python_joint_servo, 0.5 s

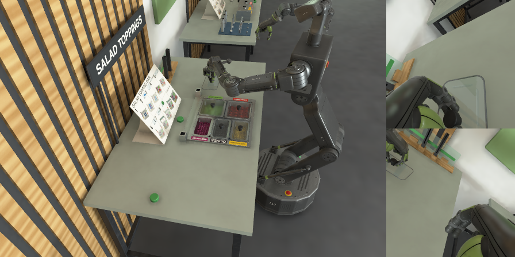R joints 53 96 -34 133 86 -70 34, 368 -336 1102, 1 1 -100, 99 15 1, 46, tips 15 16 124, 23 77 126, 6 77 125, -10 40 66, -21 39 60. L joints 72 16 -79 68 69 -52 5, 603 -10 907, 0 1 -100, -69 73 0, 20, tips 15 -28 124, 24 -61 126, 6 -64 126, -10 -40 61, -21 -39 55. Torso joints 448. Base. Camera -99 1500 2019, 37 -63 -68, -89 -46 -5
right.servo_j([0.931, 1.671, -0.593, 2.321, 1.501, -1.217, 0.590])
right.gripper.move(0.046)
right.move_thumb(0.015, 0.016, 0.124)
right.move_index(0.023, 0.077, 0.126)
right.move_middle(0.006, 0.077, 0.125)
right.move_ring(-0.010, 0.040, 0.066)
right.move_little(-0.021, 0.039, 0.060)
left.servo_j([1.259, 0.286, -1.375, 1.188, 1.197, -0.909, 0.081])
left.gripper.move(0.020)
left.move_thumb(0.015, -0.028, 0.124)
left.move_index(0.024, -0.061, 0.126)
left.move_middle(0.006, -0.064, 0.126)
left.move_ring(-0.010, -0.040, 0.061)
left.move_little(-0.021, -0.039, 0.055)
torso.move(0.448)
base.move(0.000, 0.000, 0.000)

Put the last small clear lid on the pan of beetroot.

right.servo_j([0.932, 1.671, -0.592, 2.320, 1.502, -1.218, 0.590])
right.move_thumb(0.016, 0.015, 0.124)
left.servo_j([1.314, 0.563, -1.324, 1.473, 1.293, -1.010, 0.083])
left.gripper.move(0.005)
left.move_thumb(0.016, -0.046, 0.119)
left.move_index(0.022, -0.052, 0.123)
left.move_middle(0.006, -0.055, 0.122)
left.move_ring(-0.010, -0.041, 0.057)
left.move_little(-0.021, -0.040, 0.053)
